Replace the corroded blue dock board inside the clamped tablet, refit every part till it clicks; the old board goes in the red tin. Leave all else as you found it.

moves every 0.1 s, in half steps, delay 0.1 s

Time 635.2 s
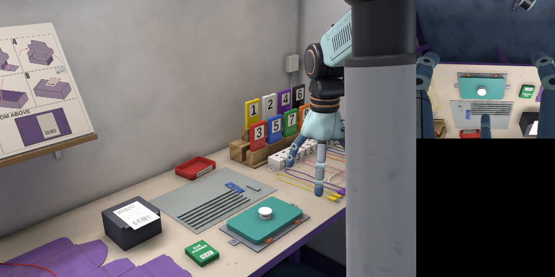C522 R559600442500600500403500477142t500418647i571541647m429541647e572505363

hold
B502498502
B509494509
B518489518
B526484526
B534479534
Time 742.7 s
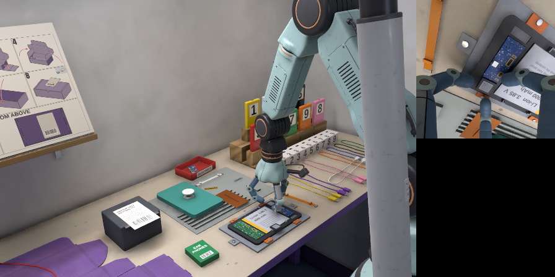C522 R539651495500600502425501433043t500473633i528517634m476514633e560513456

R467496473481500519500
R473504479485500517500i498497499
R488510490492500508500
R496516496
R498520498
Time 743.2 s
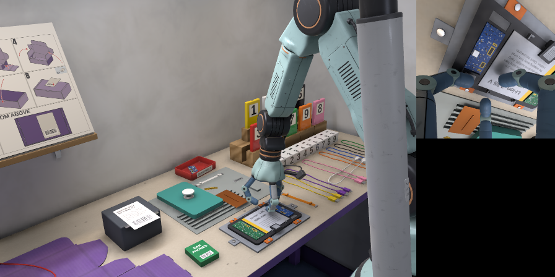C522 R534651490490599492426487434039t500473632i525514633m476514633e561514457

R498522498t500499502
R498518496t500498504
R496504496
R496492496t500497506
R500484498504500494500t500497506
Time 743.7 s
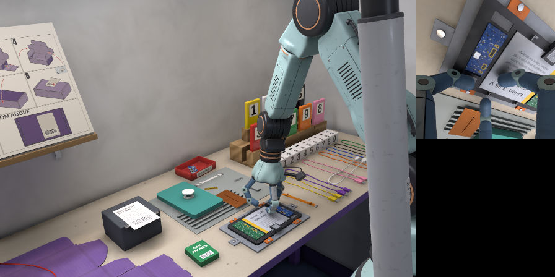C522 R534652490490599492426488434039t500474630i525514633m476514633e560514457

R504482502510500488500
R502486504508500492500t500500499
Rt500501498
hold
Rt500501499
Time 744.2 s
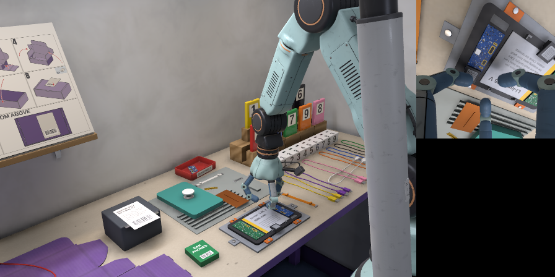C522 R535648490496600497425495434040t500472634i525514633m476514633e560512453

R500498498t500501499i498500499m501499499
R502494488i498500500m501500500
R503490476500500498500t500501500
R507490460498502496500
R508494444496504492500
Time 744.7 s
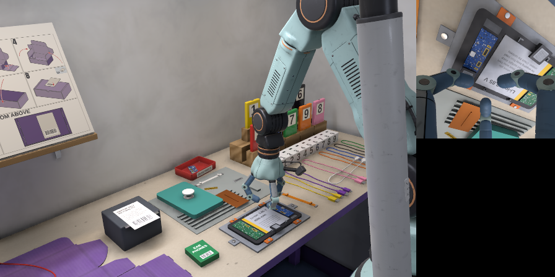C522 R535647487497600497425495434038t500473633i523514633m477514633e561510451

R510496434496508490500
R510500432496508490500
R508502438496506490500
R506504448496504492500
R505508462
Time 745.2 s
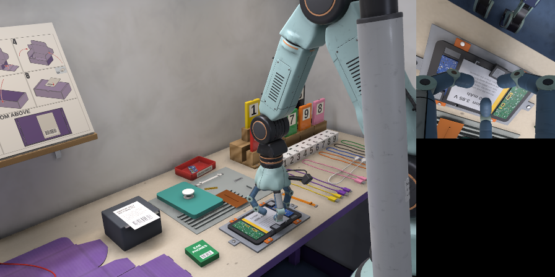C522 R538647470505600493421500438037t500473633i523514633m477514633e561507444

R503510476
R502508488
hold
hold
hold
R502508500
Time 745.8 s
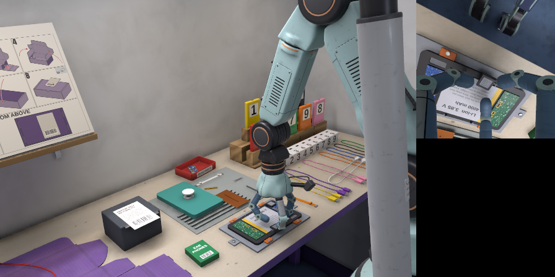C522 R539648465506600492421500439037t500473633i523514633m477514633e560507443

R502516500500502500500
R500518500
R500516500
R500512500
R500506500
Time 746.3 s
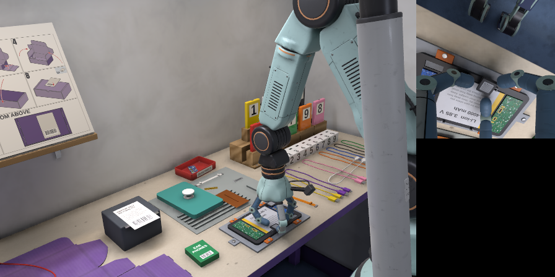C522 R539652465506600492420500439037t500473633i523514633m477514633e558509446

R500504500
hold
Rm500500501
hold
Rt500505500i495496500m504497501
Rt500512500i489493500m509494501
Rm510494501
Rt500510500i495497499m509495500
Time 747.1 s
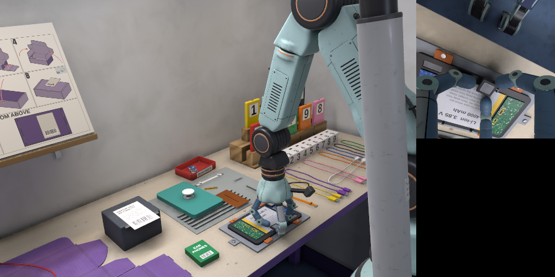C522 R539652465506600493420500439028t500478633i519511633m481511632e557510446

Rt500496499i496499496m502499498
Rt500498497i493498494m505497495
R502504498i492497494
R500498500i493498496
R500494500
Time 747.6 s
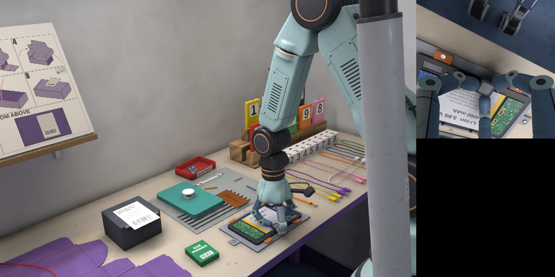C522 R539653465506600492420500440023t500481631i518508633m482508631e557510446

R502486502
R508480508
R521482523502496502500
R533488539504494504500
R542496547508492506500
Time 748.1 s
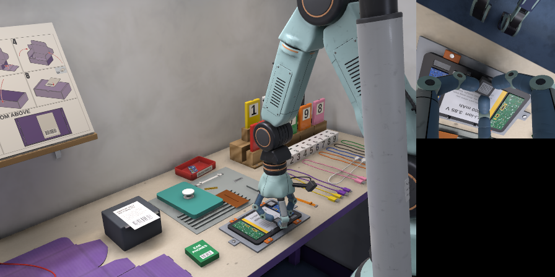C522 R541649468505600493421500439023t500481631i518508633m482508631e561507445

R544500549510492506500
R537506543508494506500
R529510533506496504500
R519514519
R508514508500498500500
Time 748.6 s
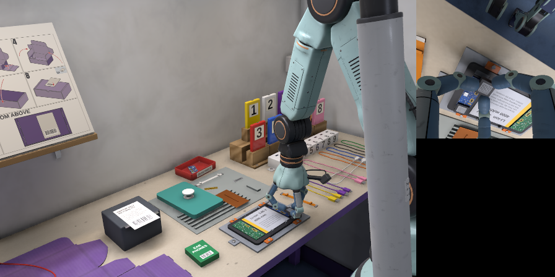C522 R551650480500600500425500434023t500481631i518508633m482508631e566507448

hold
R500502502502500500500
hold
hold
R498504498494498502500t500501499i492498495m506499497
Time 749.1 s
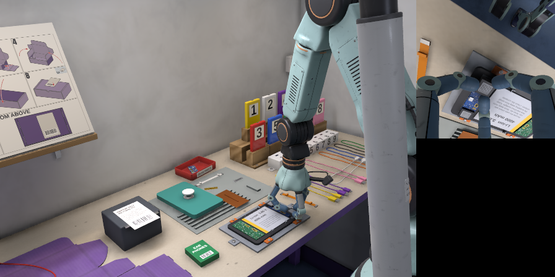C522 R552651481500600500425500433023t500481631i518508633m482508631e565508450

R496506498488496504500t500504497i488495492m510497494
R496506500492496504500t500506496i485493489m513495492
R500506500496498502500t500506497
R502504500i485494490m512496494
R504504500
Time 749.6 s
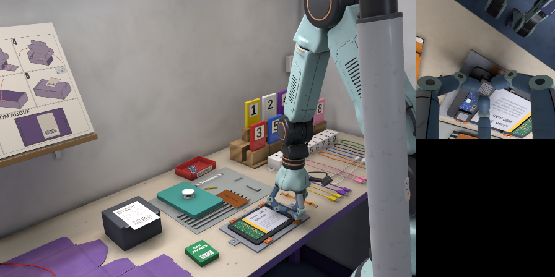C522 R551653480497600495427494432021t500482629i518507632m483507630e565510453

R508502500
R508502498
R504506498500500498500
R500508498500500494500
R498510498500500494500t500504498
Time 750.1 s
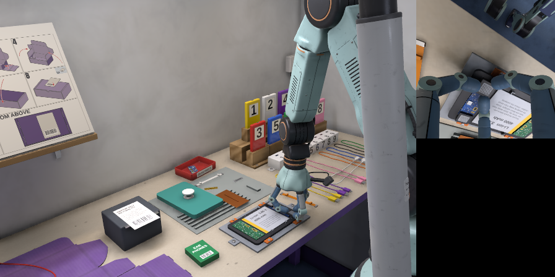C522 R552653481498600495427495432020t500483629i517508632m483507630e565510453

R498512498500500494500
R498506498500500494500m513496493
R498500498500500494500
hold
hold
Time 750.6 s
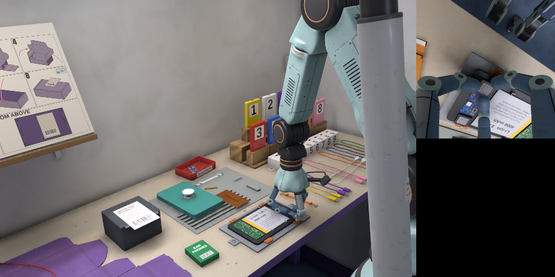C522 R552653480504600495427499432020t500483630i517507632m483507631e564511453

hold
Rt500502499i492498496m507498497
Rt500501500i499500500m501500500
Rt500498500i502501500m498501500
Rt500495500i504502500m496502500
Rt500491502i508505500m493505501
Ri507506500m493508501
Ri504505500m492509502
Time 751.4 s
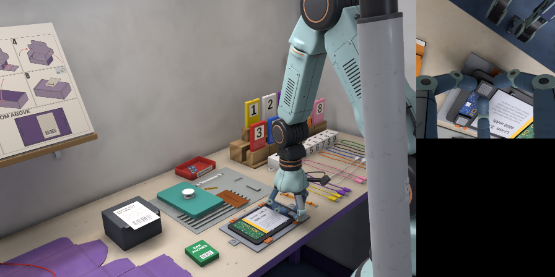C522 R552653480504600495427499432030t500476631i522510632m481507630e563511453

R498500502t500498501i501503500m492510503
Rm493508503
Rm494507503
R500500500m495505503
R500496500m496504504
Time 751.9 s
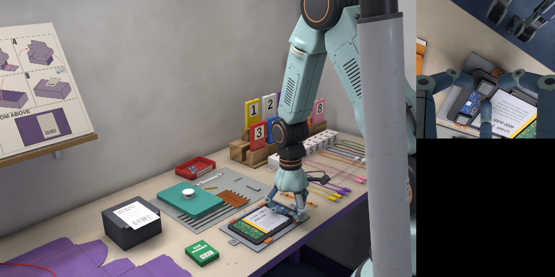C522 R552653480504600495427499432040t500473632i524514632m475516631e563511453

R500492500
R500486500m498502503
R490486490496502508500m500499501
R473492475493504522500m504496498
R469500475495504524500m504495498
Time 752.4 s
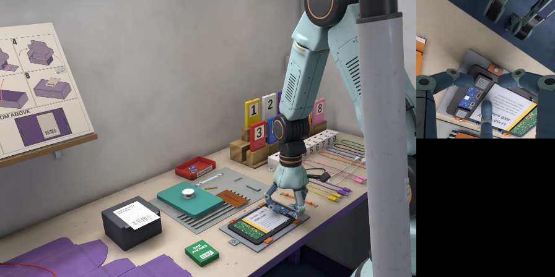C522 R550650479499600493426494433043t500473632i524514632m472518635e565509451

R482506487498502514500m504496498
R494512494498502506500
R498518498
R500520500
R498520498t500498504
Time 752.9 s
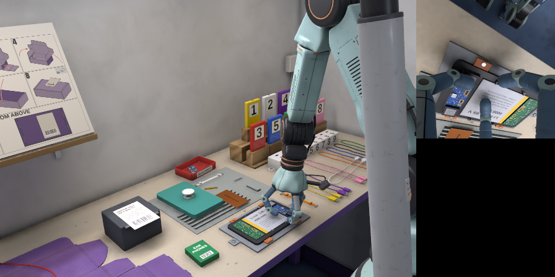C522 R547652476490599492426487434038t500475628i524514632m476514633e565509452

R496510496t500497506
R496496496t500496508
R498486498500498498500t500495507
R500480500506498490500t500496506
R502482502508500490500t500498502
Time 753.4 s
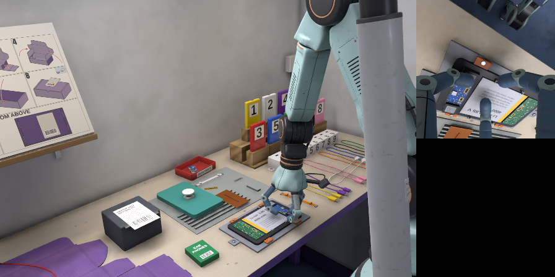C522 R547650476493599493426490433040t500472634i524514632m476514633e566508450

Rt500501498
R500498502502500498500t500502497
hold
hold
hold
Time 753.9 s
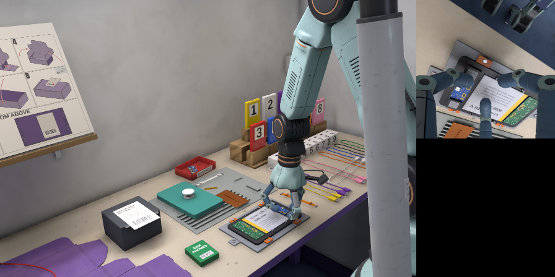C522 R547648476496600496426495433039t500472633i524514632m476514633e566507447

R492490508t500510499i491495500m509495500
R483480519t500504498i495498498m505497498
R467480533t500503500i497499500m503498500
R454486546t500502500i496498500m504498500
R440492560502500498500t500502501i497498501
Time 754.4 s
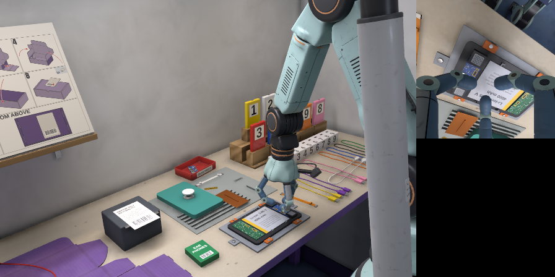C522 R542645482496600496426495433028t500477632i519511632m481511632e566506446

R430494568504500496500t500503500
R424498573506500496500t500500499
R422500575506500496500t500506497i492496495m508495495
R422500575506500496500t500503500i499499500m501500500
R423500577506500496500t500504499i494497497m506497497
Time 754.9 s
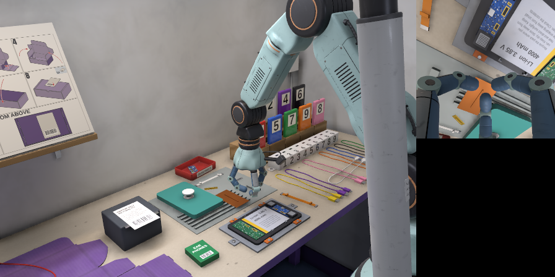C522 R522644500501600500426500433016t500482631i513508631m488507631e557514454

R422502575506500496500t500498501i502501502m497502502
R422502575508500496500t500499501i502501502
R422502575508500496500m496502502
R422502575506500496500
R428504570504500498500
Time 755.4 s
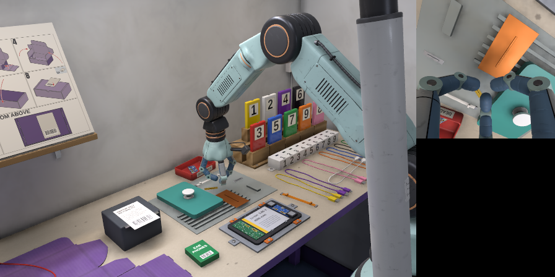C522 R501644521506600505426508433018t500482632i514508632m486508632e544529464

R434510564504500498500
R446518554
R461522539
R477526525
R490526510
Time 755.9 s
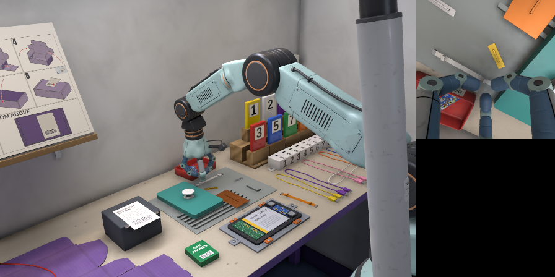C522 R486648535508599506426510434018t500482632i514508633m485509632e535549472

hold
R500504500
hold
hold
R500510500
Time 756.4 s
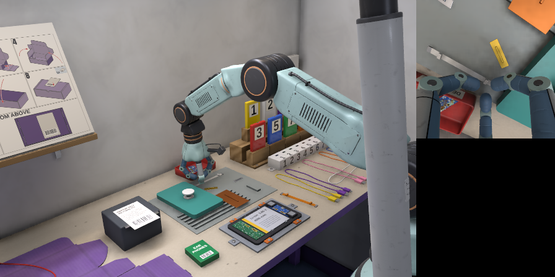C522 R485651535507600507426510434018t500482632i514508633m485509632e534552473

R500518500
R500518500
R500514500
R500510500
R500508500
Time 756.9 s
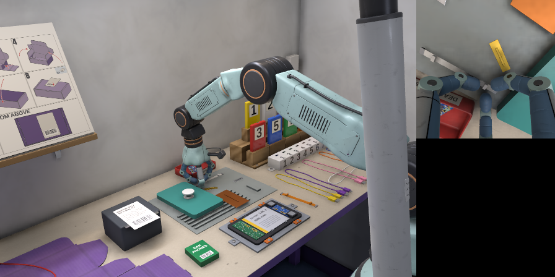C522 R485655535507600507426510434018t500482632i514508633m485509632e533554474

hold
hold
hold
Rt500505500i496497500m504498500
hold
Rt500505500i496497500m504498500
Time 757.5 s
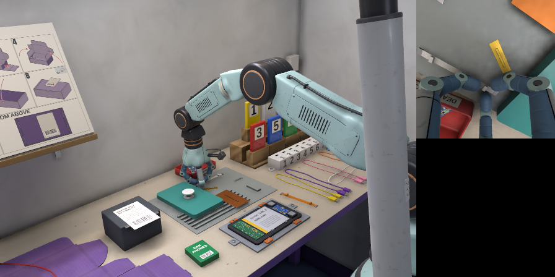C522 R485655535507600507426510434015t500485632i513507633m487508632e533554474

Rt500502500i499500500m502499500
Rt500501499i497499498m503498498
Rt500502499i496498498m503498498
Rt500502499i496498498m503498498
hold
R500498500
